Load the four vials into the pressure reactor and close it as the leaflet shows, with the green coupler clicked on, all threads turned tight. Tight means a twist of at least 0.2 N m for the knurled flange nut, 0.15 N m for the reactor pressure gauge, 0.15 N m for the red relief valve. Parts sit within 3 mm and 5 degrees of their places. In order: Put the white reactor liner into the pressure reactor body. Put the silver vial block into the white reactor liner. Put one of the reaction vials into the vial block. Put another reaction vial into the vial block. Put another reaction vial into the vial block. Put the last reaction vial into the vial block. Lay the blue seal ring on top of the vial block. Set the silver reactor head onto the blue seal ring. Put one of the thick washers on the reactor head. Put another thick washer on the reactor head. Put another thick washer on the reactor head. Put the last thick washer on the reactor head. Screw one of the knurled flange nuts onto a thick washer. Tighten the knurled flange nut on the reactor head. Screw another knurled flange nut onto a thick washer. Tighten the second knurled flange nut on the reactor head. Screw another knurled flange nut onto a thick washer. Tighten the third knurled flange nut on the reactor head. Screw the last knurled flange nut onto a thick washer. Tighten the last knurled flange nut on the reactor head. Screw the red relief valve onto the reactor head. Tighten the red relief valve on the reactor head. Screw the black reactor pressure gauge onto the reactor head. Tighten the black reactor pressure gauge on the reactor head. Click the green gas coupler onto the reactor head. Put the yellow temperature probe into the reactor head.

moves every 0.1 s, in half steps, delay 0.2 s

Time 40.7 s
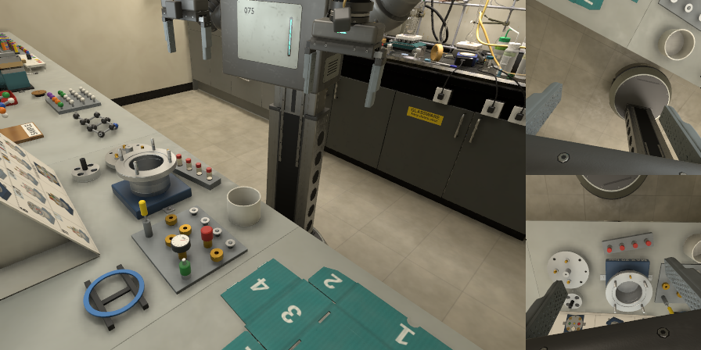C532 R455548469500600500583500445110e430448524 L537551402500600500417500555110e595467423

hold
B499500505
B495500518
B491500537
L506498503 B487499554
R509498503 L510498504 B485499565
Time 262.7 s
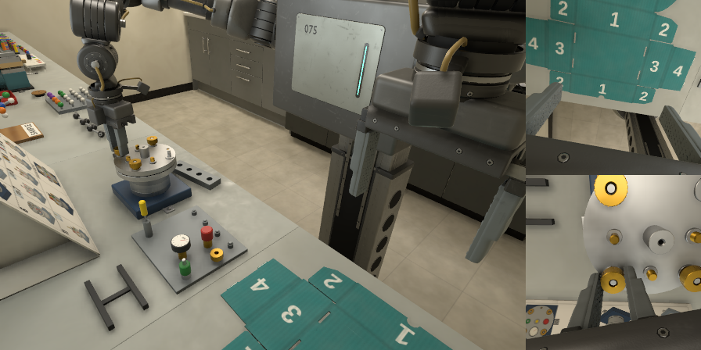C532 R416597430500600500580500440024e415508487 L538550314500600500435500576110e600467319

hold
R499500501500502500510
R499500501500502500507
hold
R500500500500502500500
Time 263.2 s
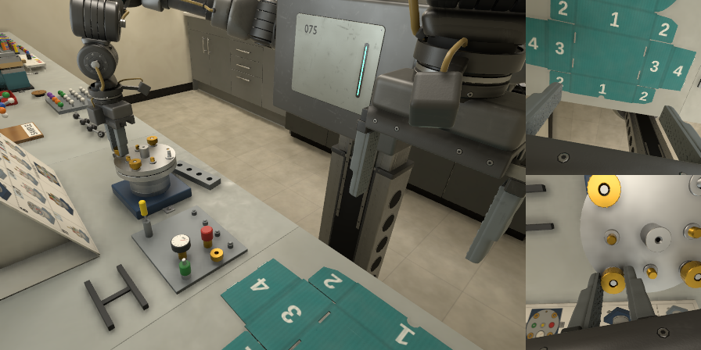C532 R416597430500600500578500437025e415508488 L538551314500600500435500576110e600467319

hold
hold
R500500500
hold
hold
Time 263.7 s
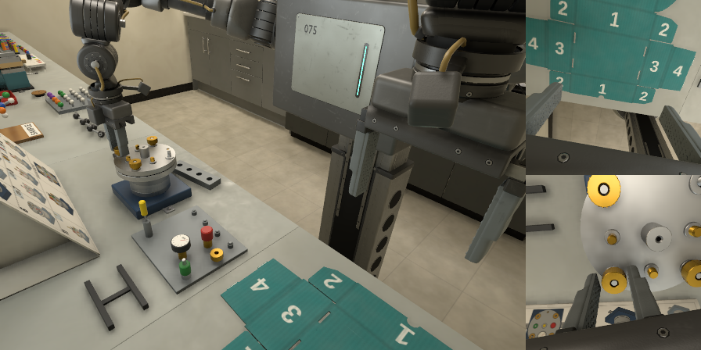C532 R416597430500600500577500436031e415508488 L538551314500600500435500576110e600467319

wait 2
R501484499e506480500
R501468499500498500500e511462497
R510454493500486500500e514454494
R521452484500470500504e514460485
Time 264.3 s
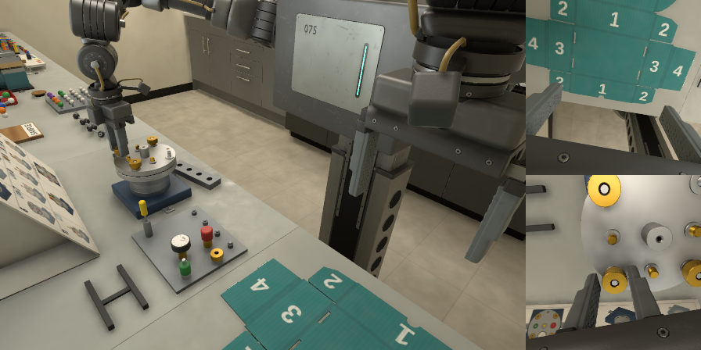C532 R416595430500600500577500436031e416505487 L538551314500600500435500576110e600467319

R540468466500440500500e511470464
R555490450500412500500e509480446
R563506441500396500500e510488430
R567510440500392500500e513490425
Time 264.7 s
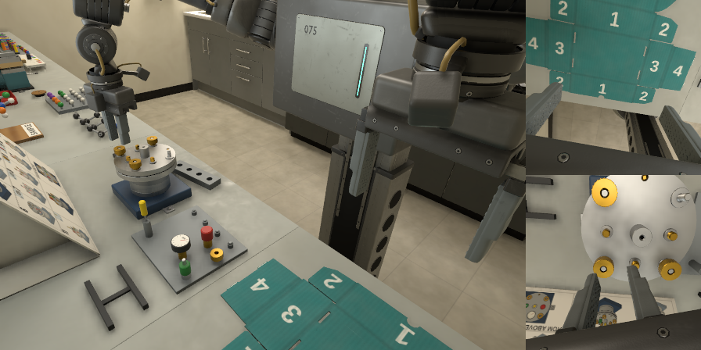C532 R421588426500600500592500461035e418498481 L538550315500600500435500576110e600467319

R569510438500392500500e517490423
R569508441500394500500e520490423
R569508441500392500500e524492421
R569508441500392500500e528492420
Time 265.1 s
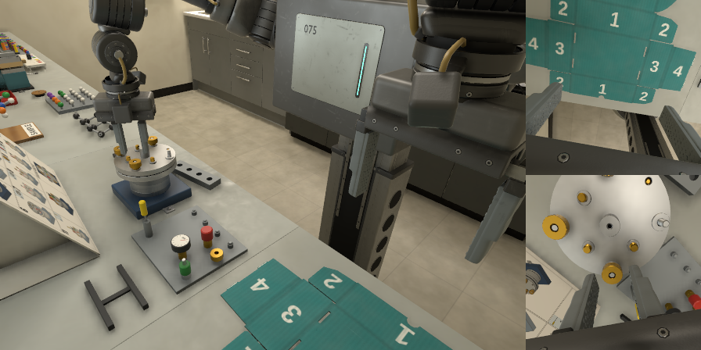C532 R433589415500600500597500525035e420497470 L538551314500600500435500576110e600467319

R567510440499392499500e531494422
R567508440499392499500e536494424
R567508440500392500500e538496424
R566508441500394500500e544494423
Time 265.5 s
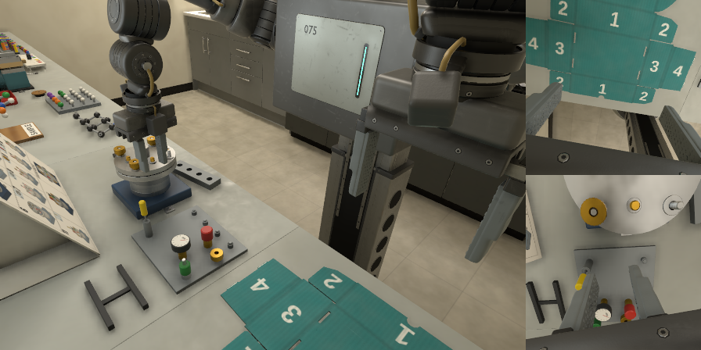C532 R446591403500600500555500584035e426495454 L538550314500600500435500576110e600467319

R567508440500392500500e548496425
R567508440499392499500e551494430
R569508441499390499500e557496430
R566508441499392499500e561494434
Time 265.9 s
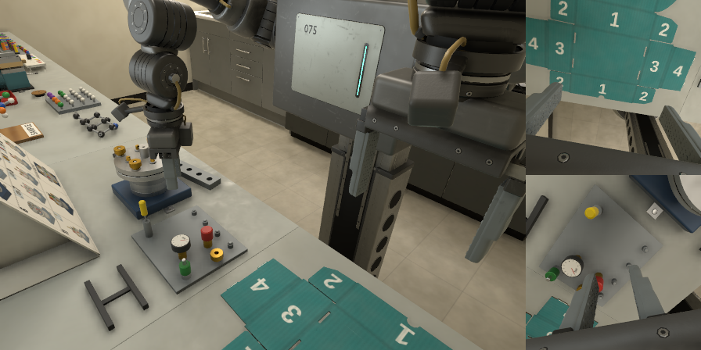C532 R462593389500600500474499596035e437494435 L538551314500600500435500576110e600467319

R566508441499394501500
R563514444500400500500
R548532457499424499500
R529558475499452499500
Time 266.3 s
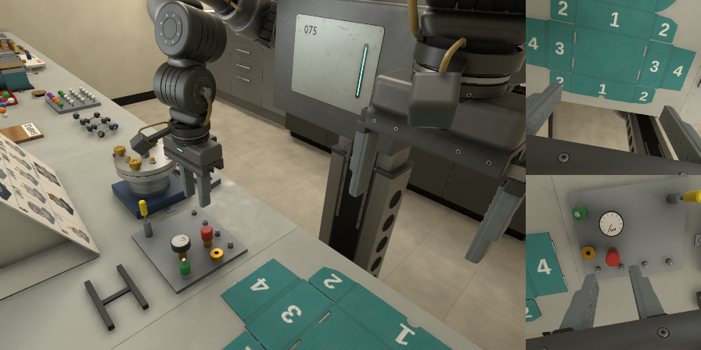C532 R475595377500600500415499553035e450493421 L538551314500600500435500576110e600467319

R511584491499478499500
R501594499
R499582501e499558477
R500552500499500501500
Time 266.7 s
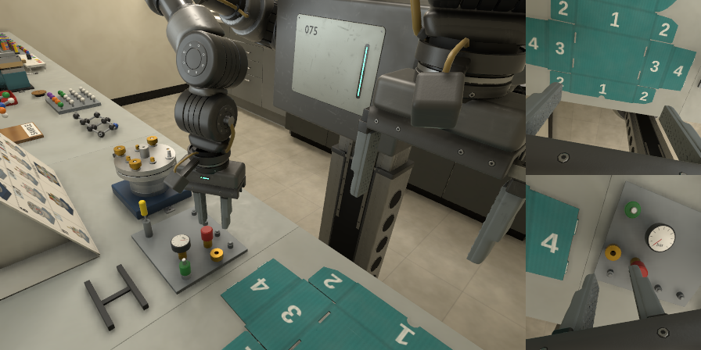C532 R480608372500600501403500525035e453504414 L538550314500600500435500576110e600467319

R501524501
hold
hold
hold
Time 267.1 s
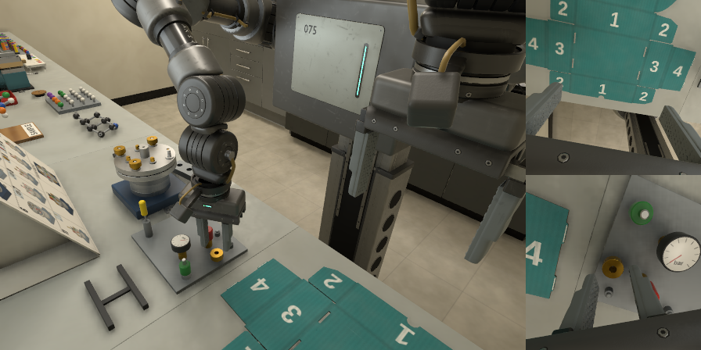C532 R481618372500600500403500524035e453509412 L538551314500600500435500576110e600467319

hold
R499514499
R500528497e493532496
R500536500e486550498
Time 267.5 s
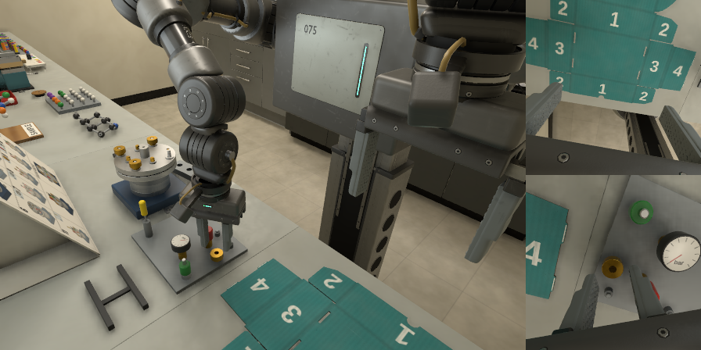C532 R480618372500600500403500525035e453509412 L538551314500600500435500576110e600467319

R500532500e491540497
R499522501
hold
hold
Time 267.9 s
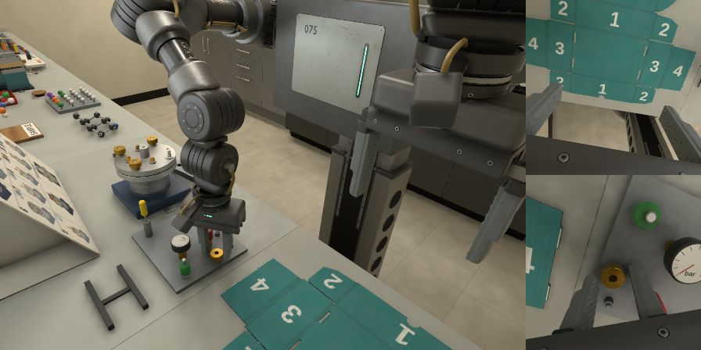C532 R480624372500600500403500525035e452517411 L538551314500600500435500576110e600467319

R501500501500500500465
hold
hold
hold
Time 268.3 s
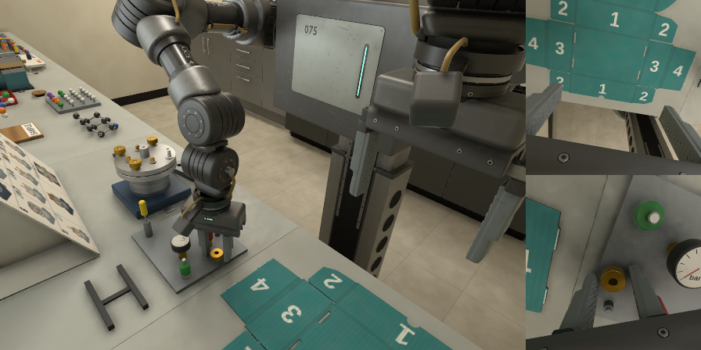C532 R480625372500600500403500525034e452517411 L538550314500600500435500576110e600467319

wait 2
R499484499
R499464501500498500500
R493434510500490500500
R487414523500478500500
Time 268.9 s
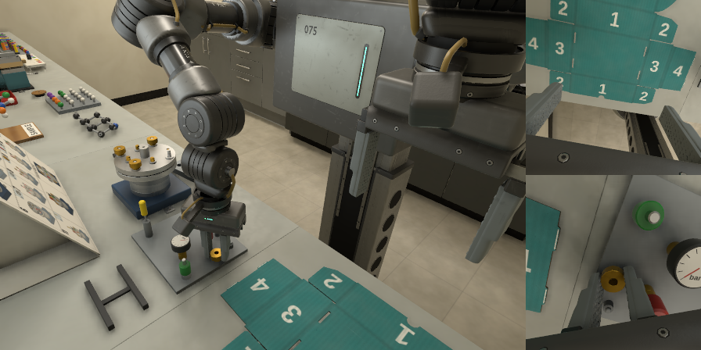C532 R480624372500600500403500525024e451516411 L538551314500600500435500576110e600467319

R472412545500452500500
R460426566500428500500
R449444584501410499500
R444456593501402499500e456436582
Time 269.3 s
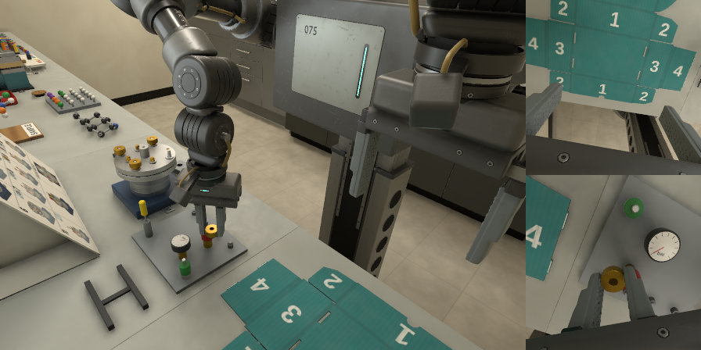C532 R477607378499600500400499502024e446499421 L538551314500600500435500576110e600467319

R442462594501400499500e461442586
R441460595500398500500e462446593
R444460595500396500500e453466604
R442460594500398500500e450480609
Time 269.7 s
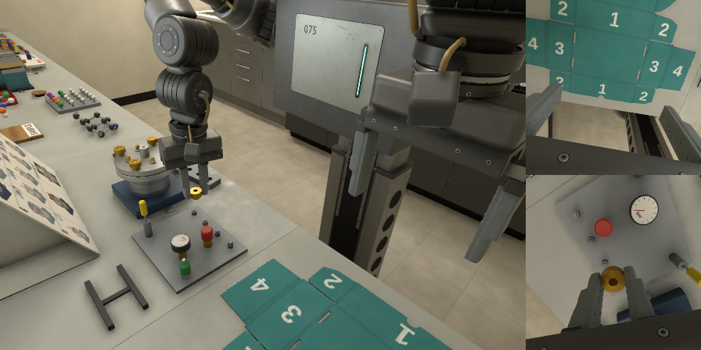C532 R467599394500600500415500447024e440490434 L538550314500600500435500576110e600467319

R442462594501398501500e453488615
R441464593501400501500e455498619
R446476587501404501500
R455490575500416500500e468516599
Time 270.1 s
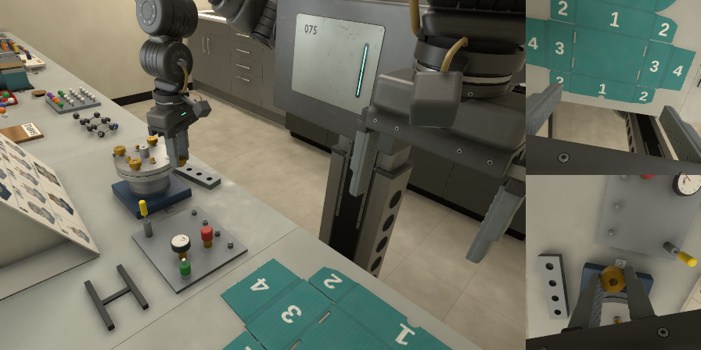C532 R456591413500600500471500404024e430484456 L538550314500600500435500576110e600467319

R468510552501442501500e471534563
R484522526501470501500
R493520507
hold
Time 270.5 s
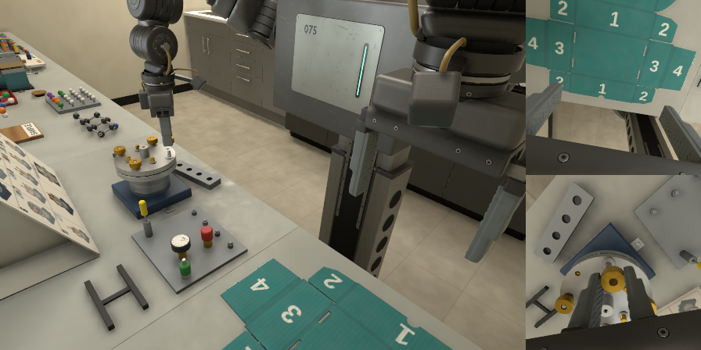C532 R446589429500600500529500404024e422490476 L538550315500600500435500576110e600467319

hold
hold
R501500501
hold
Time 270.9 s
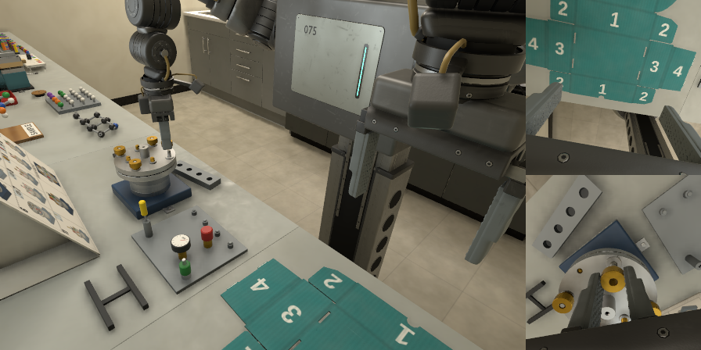C532 R446591429500600500531500405024e422491476 L538551314500600500435500576110e600467319

hold
hold
hold
R501500499
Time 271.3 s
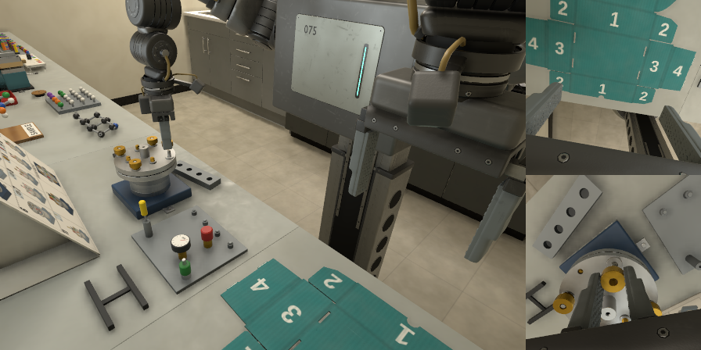C532 R446591429500600500531500405024e422491476 L538551314500600500435500576110e600467319

hold
hold
hold
R500504500
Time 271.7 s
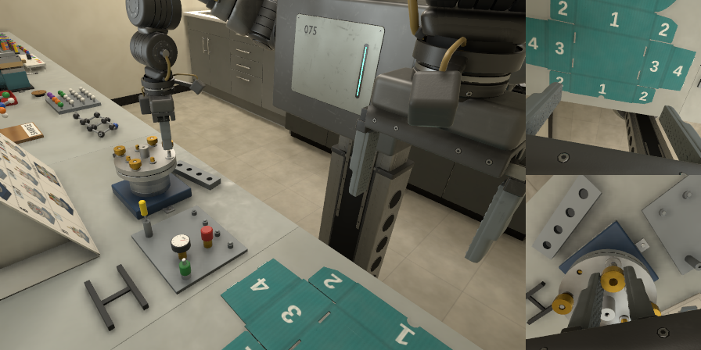C532 R446591429500600500531500405024e422491476 L538550314500600500435500576110e600467319

R500512500
R500516500
R500516500
R501516499
R501514499
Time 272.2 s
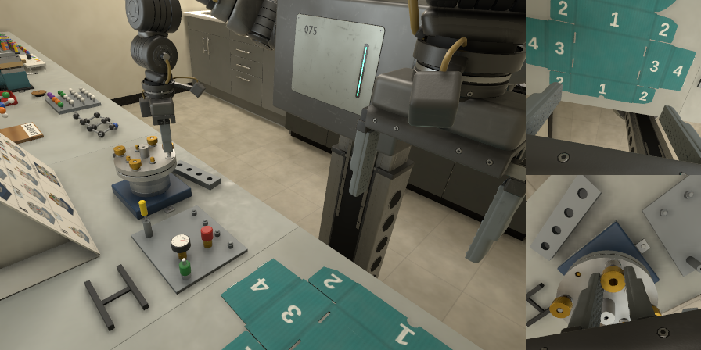C532 R446594429500600500531500405024e421493475 L538550314500600500435500576110e600467319

hold
hold
hold
R500502500499550499500
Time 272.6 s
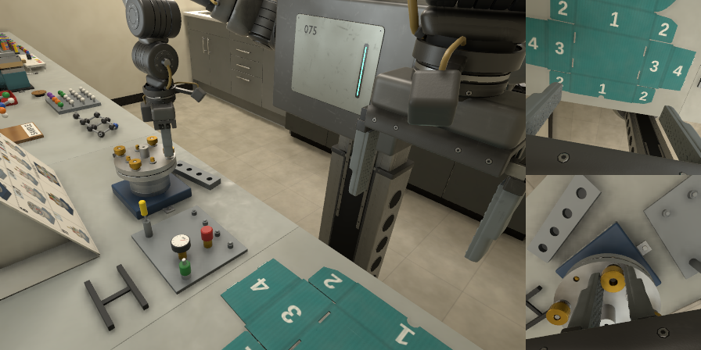C532 R446596429499600500531500405024e421494474 L538550315500600500435500576110e600467319

R500502500499600499500
R500502500500626500500e499498501
R500502500500630500500
R500502500500632500500
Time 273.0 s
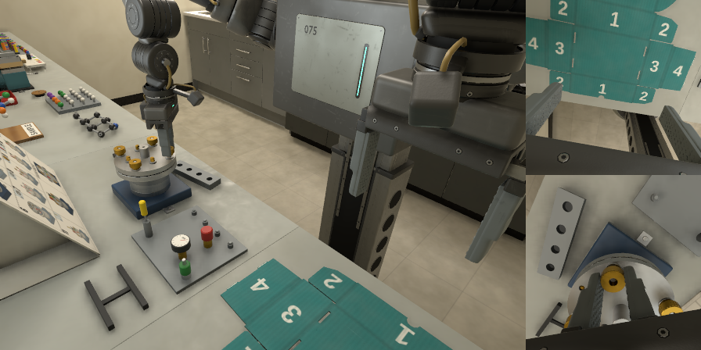C532 R446596429500600500490500401024e420495474 L538550314500600500435500576110e600467319

R501502499499634499500e499502501
R501502499499630499500
R501502499500632500500
R501502499500632500500e501500499
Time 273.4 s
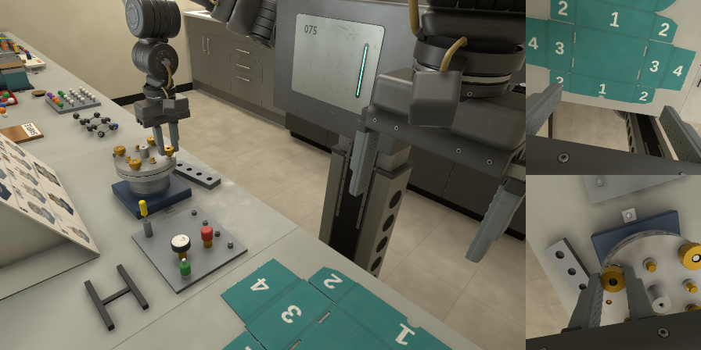C532 R446596429500600500416500446024e420495474 L538550314500600500435500576110e600467319

R501502499500632500500
R501502499500630500500
R501502499500630500500e500500497
R501502499500630500500
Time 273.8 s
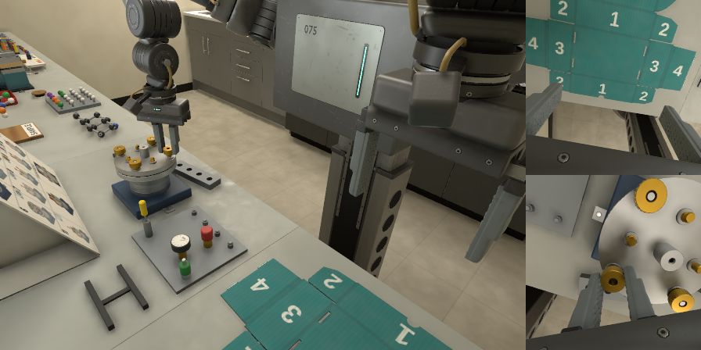C532 R446596429500600500409500542024e420495474 L538550314500600500435500576110e600467319

R501502499500630500500e501500496
R500502497500630500500
R500502497500630500500e501500496
R500502497500632500500
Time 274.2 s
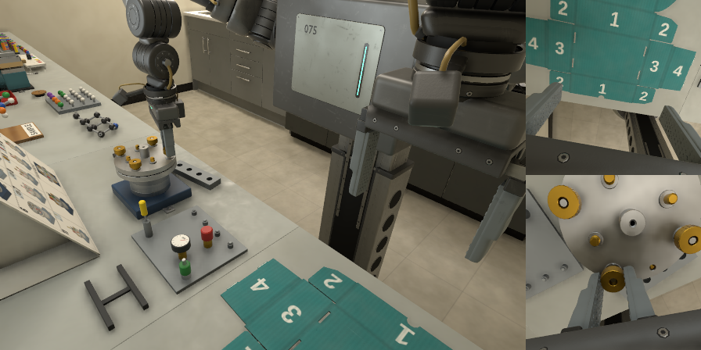C532 R446596429500600500476500597024e420494474 L538550314500600500435500576110e600467319

R500502497500630500500e501500496
R500502497500630500500
R500502497500630500500e500496500
R500502497500632500500
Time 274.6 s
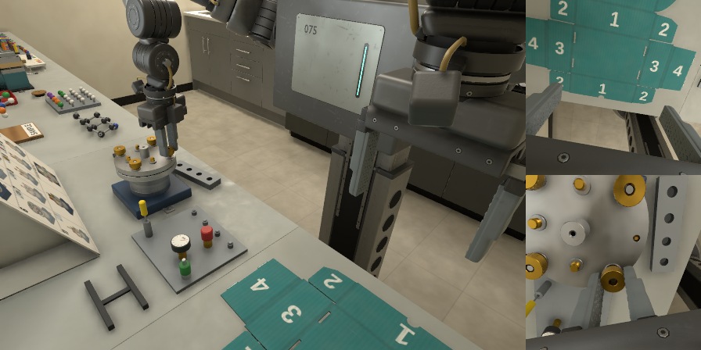C532 R446596429500600500561500579024e420494474 L538550314500600500435500576110e600467319

R500502497500630500500
R499502499500630500500e500500500
R499502499499622499510
R499502499500582500507
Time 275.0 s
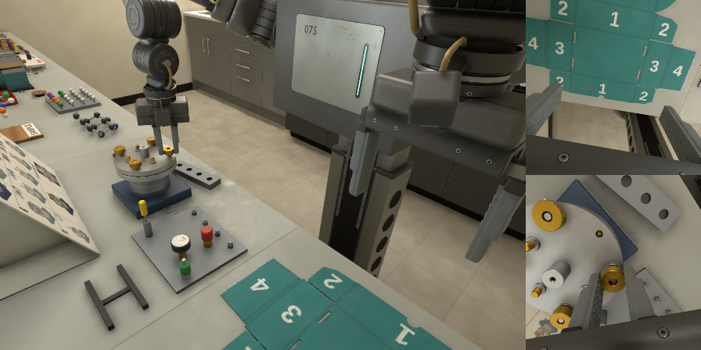C532 R446596429500600500599500513024e421494474 L538550314500600500435500576110e600467319

hold
R500500500500506500500
R501500501499492499500
R501500501500450500500e500496500
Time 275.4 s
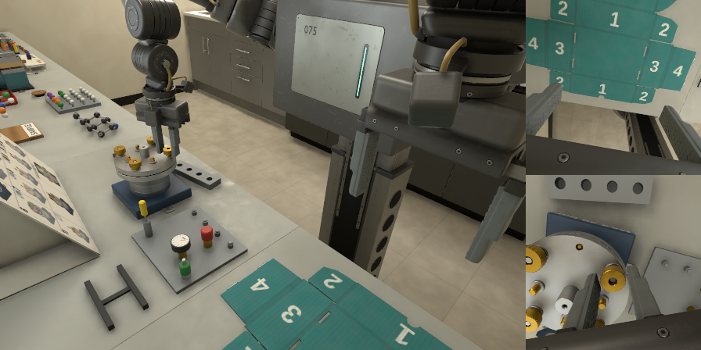C532 R446596428500600500594500466031e421495474 L538551314500600500435500576110e600467319

R500500500500404500500
R500500500500376500500
R500500500500372500500e500498500
R500500500500370500500
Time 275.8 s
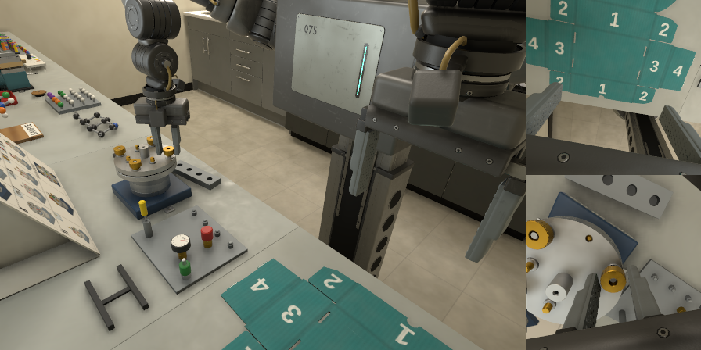C532 R446596428500600500598500519031e420495474 L538550314500600500435500576110e600467319

R500500500500370500500
R501500501500370500500e500500500
R501500501500368500500
R500500500499370501500e501496501
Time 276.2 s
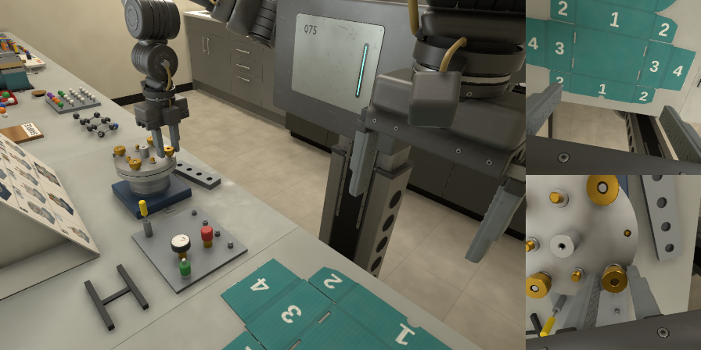C532 R446596428500600500546500589031e420495474 L538550314500600500435500576110e600467319

R500500500500370500500
R499498501500372500500e501498501
R500498500500372500500
R500500500499372499500e500498503
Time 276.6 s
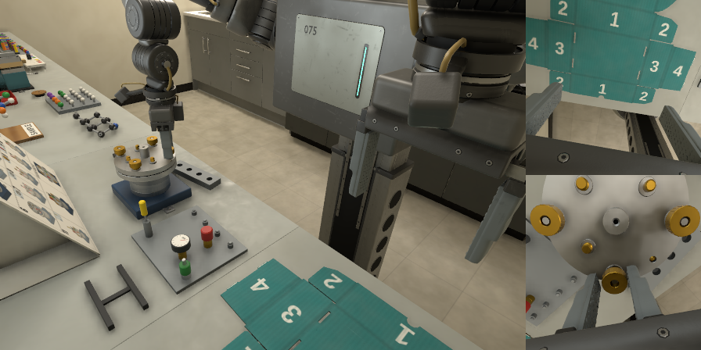C532 R446596428500600501459499591031e421494474 L538550314500600500435500576110e600467319

R500500500499368499500
R500500500500368500500
R501500501499370501500e500500500
R501500501500370500500
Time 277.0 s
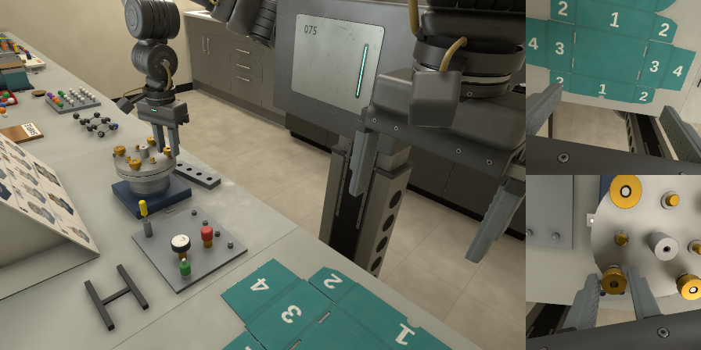C532 R446596428500600500403500526031e420495474 L538550314500600500435500576110e600467319

R500500500500370500500e500498500
R500500500500370500500
R500500500500372500500e500498500
R500500500500370500500
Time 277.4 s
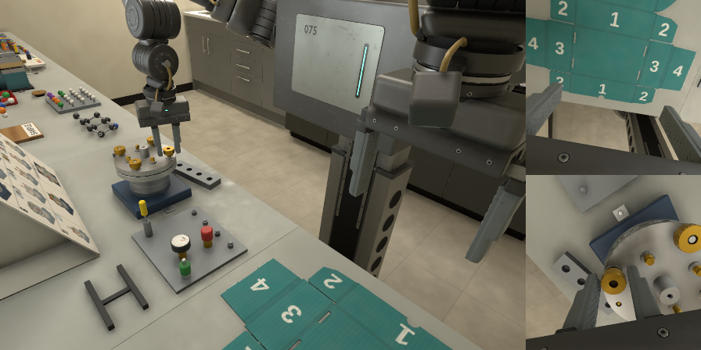C532 R446596428500600500413500450031e420495474 L538550314500600500435500576110e600467319

R500500500500380500469e500498500
R500500500500418500500
hold
R500500500500494500500
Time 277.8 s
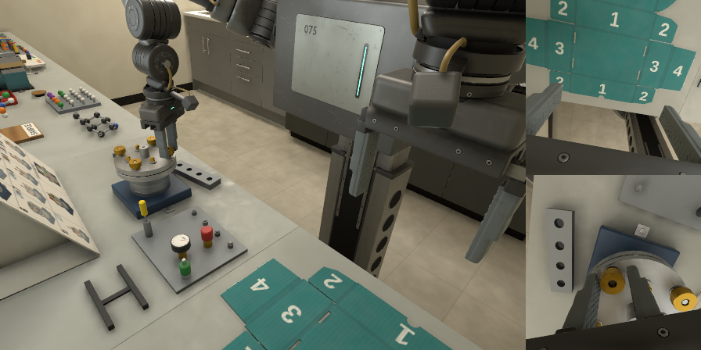C532 R446596429500600500484500401025e420494474 L538550314500600500435500576110e600467319

R500500500499508499500
R500500500500550500500
R500500500500596500500e500498500
R500500500500622500500
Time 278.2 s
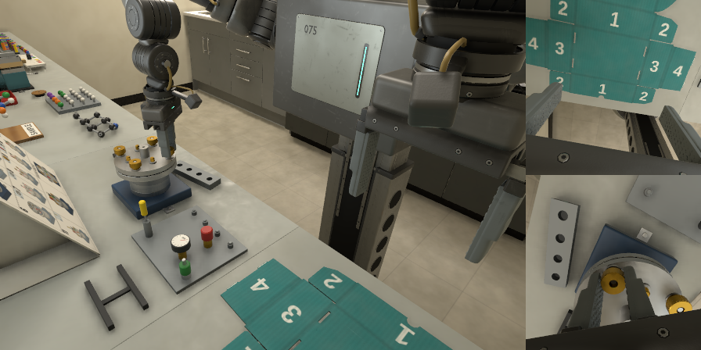C532 R446596429500600500483500402024e420495474 L538551314500600500435500576110e600467319

R500500500500630500500
R500500500500630500500e501498501
R500500500500630500500
R500500500500630500500
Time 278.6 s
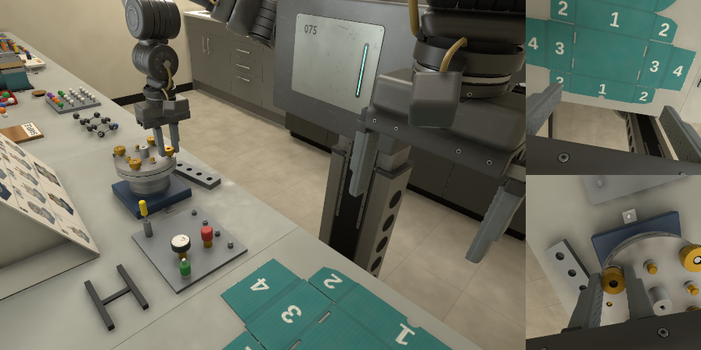C532 R446596429500600500410500456024e420495474 L538551314500600500435500576110e600467319

R500500500500630500500e500500500
R500500500500630500500
R500500500500630500500
R500500500500630500500e501498499
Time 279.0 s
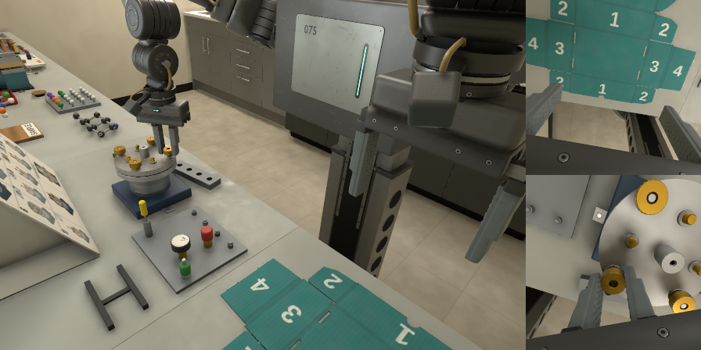C532 R446596429500600500405500532024e420495474 L538550314500600500435500576110e600467319

R500500500500628500500
R500500500501630499500
R501500499501630499500e501498499
R501500499500630500500
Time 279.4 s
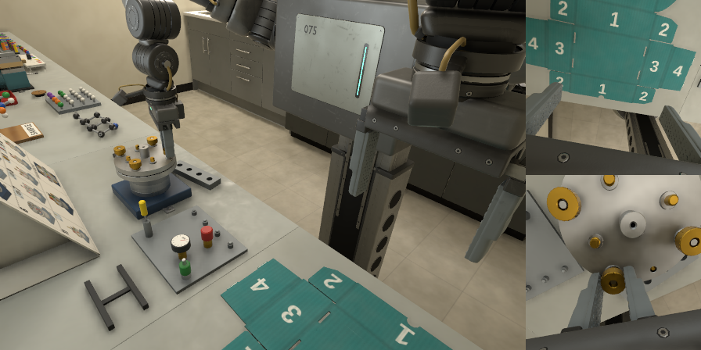C532 R446596429500600500477500597024e420495474 L538550314500600500435500576110e600467319

R501500499500630500500
R501500499500630500500e499502499
R501500499500628500500
R501500499500630500500e500494500
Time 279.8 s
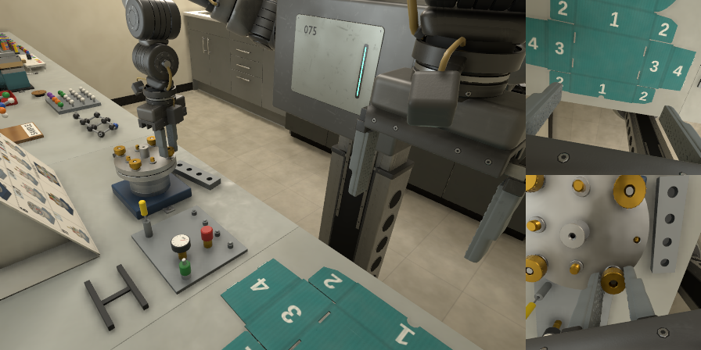C532 R446596429500600500553500585024e420495474 L538550314500600500435500576110e600467319

R501500499500630500500
R501500499500630500500
R501500499499622499500e500498503
R501500499499582499500
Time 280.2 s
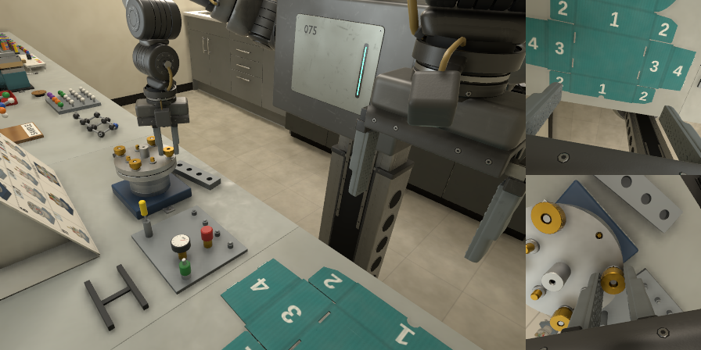C532 R446597429499600500599501513024e421494474 L538550314500600500435500576110e600467319

hold
hold
hold
R500500497500500500510
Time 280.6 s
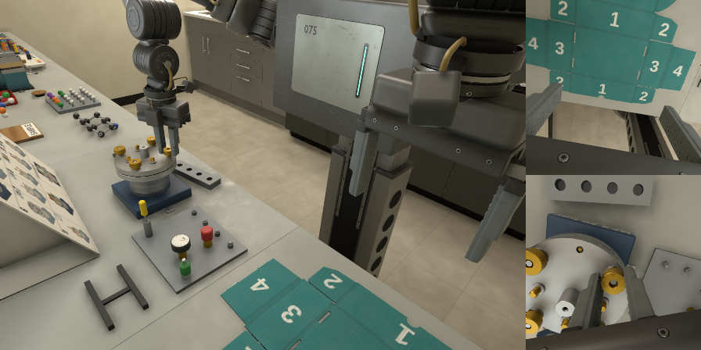C532 R446597429500600500594500466024e421494474 L538550314500600500435500576110e600467319

R500500497500500500507
hold
R500500500
R500500500500474500500
R500500503500426500500
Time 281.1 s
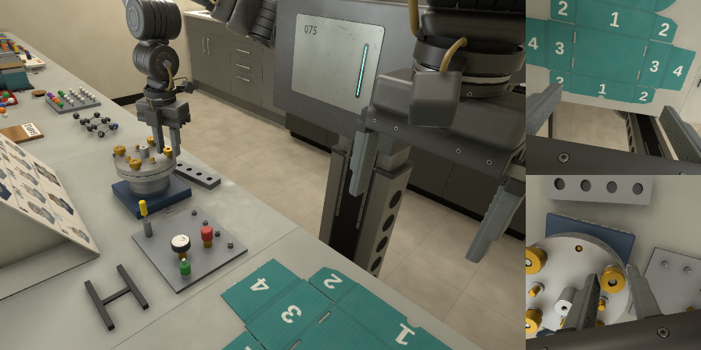C532 R446597428499600500594500466031e421494473 L538551314500600500435500576110e600467319

R500500503500388500500e500500503
R500500500500372500500
R500500500500370500500
R500500500500370500500e500500500
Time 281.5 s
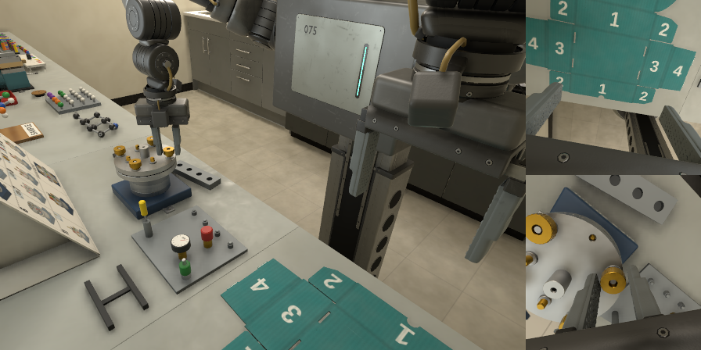C532 R446597429500600500595500530031e421494474 L538550314500600500435500576110e600467319

R500500500500370500500
R500498500500370500500
R500500500500370500500e500498500
R500500500500370500500
